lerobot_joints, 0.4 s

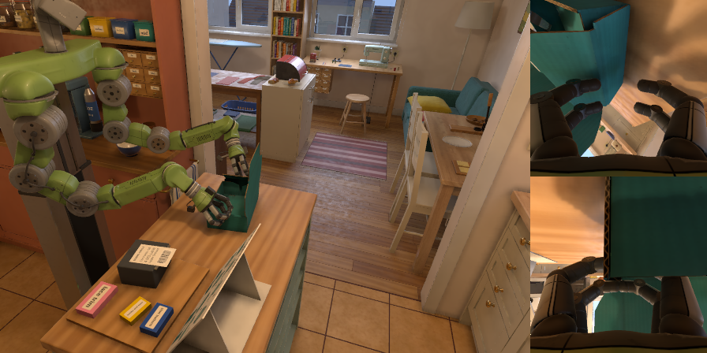R joints -20 -24 60 74 3 -73 -48, 610 -71 55, 78 0 -63, 0 100 0, 5, tips 18 -12 128, 18 9 129, -18 6 126, -18 -5 126. L joints 19 -7 64 49 79 -108 -58, 607 197 64, 44 -59 -68, 0 75 -66, 45, tips 18 31 131, 18 -30 130, -18 -30 131, -18 30 131. Torso joints 723. Base. Camera 883 -1008 808, -13 85 -51, 98 17 3
{"right_j1.pos": -20.4, "right_j2.pos": -23.9, "right_j3.pos": 60.1, "right_j4.pos": 74.0, "right_j5.pos": 2.5, "right_j6.pos": -73.1, "right_j7.pos": -48.1, "right_grip.pos": 4, "right_thumb_x.pos": 18.3, "right_thumb_y.pos": -11.8, "right_thumb_z.pos": 128.3, "right_index_x.pos": 18.4, "right_index_y.pos": 9.1, "right_index_z.pos": 128.7, "right_middle_x.pos": -18.4, "right_middle_y.pos": 5.8, "right_middle_z.pos": 125.5, "right_ring_x.pos": -18.4, "right_ring_y.pos": -4.9, "right_ring_z.pos": 126.1, "left_j1.pos": 19.3, "left_j2.pos": -6.7, "left_j3.pos": 64.5, "left_j4.pos": 48.8, "left_j5.pos": 79.4, "left_j6.pos": -108.5, "left_j7.pos": -58.0, "left_grip.pos": 36, "left_thumb_x.pos": 18.1, "left_thumb_y.pos": 30.8, "left_thumb_z.pos": 130.9, "left_index_x.pos": 18.4, "left_index_y.pos": -30.1, "left_index_z.pos": 129.7, "left_middle_x.pos": -18.4, "left_middle_y.pos": -30.4, "left_middle_z.pos": 130.7, "left_ring_x.pos": -18.4, "left_ring_y.pos": 30.4, "left_ring_z.pos": 130.6, "t1.pos": 722.8, "forward.pos": 0.0, "left.pos": 0.0, "turn_left.pos": 0.0}

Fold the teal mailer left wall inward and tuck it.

{"right_j1.pos": -20.2, "right_j2.pos": -23.3, "right_j3.pos": 59.1, "right_j4.pos": 72.9, "right_j5.pos": 2.4, "right_j6.pos": -72.2, "right_j7.pos": -48.1, "right_grip.pos": 0, "right_thumb_x.pos": 18.3, "right_thumb_y.pos": -4.0, "right_thumb_z.pos": 125.0, "right_index_x.pos": 18.4, "right_index_y.pos": -2.9, "right_index_z.pos": 121.5, "right_middle_x.pos": -18.4, "right_middle_y.pos": -2.4, "right_middle_z.pos": 123.2, "right_ring_x.pos": -18.4, "right_ring_y.pos": 2.8, "right_ring_z.pos": 122.8, "left_j1.pos": 12.2, "left_j2.pos": -15.3, "left_j3.pos": 67.7, "left_j4.pos": 60.2, "left_j5.pos": 65.7, "left_j6.pos": -100.5, "left_j7.pos": -56.4, "left_grip.pos": 37, "left_thumb_x.pos": 18.1, "left_thumb_y.pos": 30.9, "left_thumb_z.pos": 130.9, "left_index_x.pos": 18.4, "left_index_y.pos": -32.0, "left_index_z.pos": 132.4, "left_middle_x.pos": -18.4, "left_middle_y.pos": -29.8, "left_middle_z.pos": 131.0, "left_ring_x.pos": -18.4, "left_ring_y.pos": 30.5, "left_ring_z.pos": 130.5, "t1.pos": 722.0, "forward.pos": 0.0, "left.pos": -0.1, "turn_left.pos": 0.0}
